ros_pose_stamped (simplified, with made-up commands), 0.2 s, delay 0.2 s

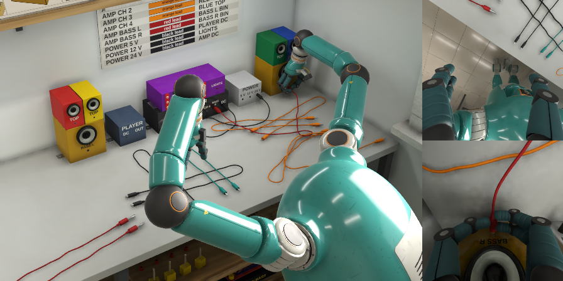R 441 -735 24, 19 -8 -98, 44 90 1, 5, tips 0 -12 129, 12 10 130, -12 12 131. L 371 168 258, 0 0 -100, 0 -100 0, 126, tips 0 75 145, 12 -74 147, -12 -74 147. Base. Camera -269 1308 1231, 38 -74 -56, -89 -46 2
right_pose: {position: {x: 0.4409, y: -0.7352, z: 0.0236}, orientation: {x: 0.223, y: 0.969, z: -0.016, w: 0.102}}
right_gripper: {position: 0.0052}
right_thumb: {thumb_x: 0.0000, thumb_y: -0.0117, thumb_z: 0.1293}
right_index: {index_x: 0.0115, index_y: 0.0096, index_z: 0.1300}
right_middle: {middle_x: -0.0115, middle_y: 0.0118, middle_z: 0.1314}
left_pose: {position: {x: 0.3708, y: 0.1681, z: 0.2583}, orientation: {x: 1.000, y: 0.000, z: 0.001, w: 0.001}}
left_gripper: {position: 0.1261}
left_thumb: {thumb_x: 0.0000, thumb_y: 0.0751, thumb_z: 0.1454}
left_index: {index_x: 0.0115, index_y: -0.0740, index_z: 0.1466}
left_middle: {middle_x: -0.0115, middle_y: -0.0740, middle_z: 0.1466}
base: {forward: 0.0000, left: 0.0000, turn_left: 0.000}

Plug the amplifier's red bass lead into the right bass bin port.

right_pose: {position: {x: 0.4572, y: -0.7415, z: 0.0227}, orientation: {x: 0.223, y: 0.967, z: -0.022, w: 0.119}}
right_gripper: {position: 0.0000}
right_thumb: {thumb_x: 0.0000, thumb_y: 0.0015, thumb_z: 0.1210}
right_index: {index_x: 0.0115, index_y: -0.0008, index_z: 0.1246}
right_middle: {middle_x: -0.0115, middle_y: -0.0024, middle_z: 0.1243}
left_pose: {position: {x: 0.3722, y: 0.1666, z: 0.2578}, orientation: {x: 1.000, y: 0.000, z: 0.000, w: 0.000}}
base: {forward: 0.0001, left: 0.0000, turn_left: 0.000}
